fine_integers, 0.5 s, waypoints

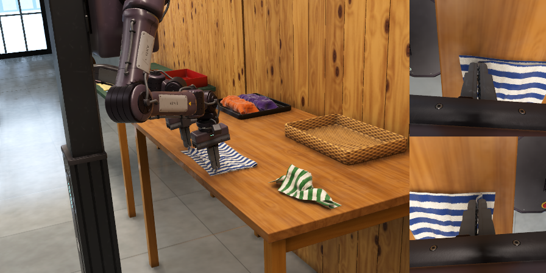R 269 -122 32, 12 0 -99, -99 0 -12, 2. L 268 125 32, 12 0 -99, 99 0 12, 2. Base. Camera -297 -1459 588, 35 88 -30, 92 -39 -6
26853,-12193,3184,-21593,21563,-1307,188,26828,12503,3154,21547,21599,1367,187,0,0,0

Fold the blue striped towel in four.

26134,-12139,3402,-20054,20035,-3951,290,25998,12459,3352,19966,20010,3943,290,0,-1,-1
